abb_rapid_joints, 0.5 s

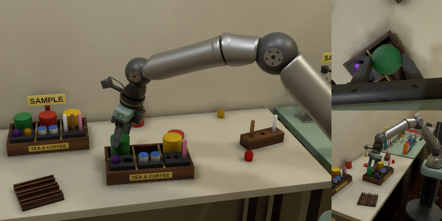R joints 43 43 11 70 -8 53 3, 598 -410 915, 23 -15 -96, -56 -83 0, 56. Torso joints 421. Camera 745 754 1573, -21 -87 -44, -97 23 2
MoveAbsJ [42.6,42.5,10.6,69.6,-8.4,52.8,2.9], vmax, fine, tool0;
g_MoveTo 55.7;
Set_torso [420.9];

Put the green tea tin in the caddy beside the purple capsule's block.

MoveAbsJ [42.5,42.2,10.6,69.0,-8.3,53.6,2.8], vmax, fine, tool0;
g_MoveTo 45.8;
